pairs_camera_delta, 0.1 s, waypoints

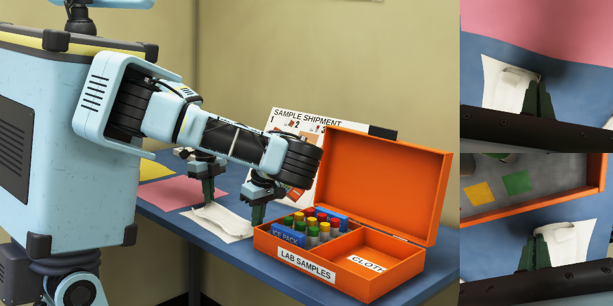R 74 190 1495, -11 92 38, -76 17 -63, 2. L -63 138 1661, 7 98 20, 75 -18 64, 2. Base. Camera 636, 2 -96 -28

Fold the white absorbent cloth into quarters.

R: position x=+1 y=-5 z=-1 rotation rx=+0.0 ry=-0.5 rz=-0.1 grip=-1 | L: position x=+1 y=-4 z=-1 rotation rx=-0.5 ry=+0.4 rz=-0.2 grip=-2 | base forward=+0 left=+0 turn_left=+0.0
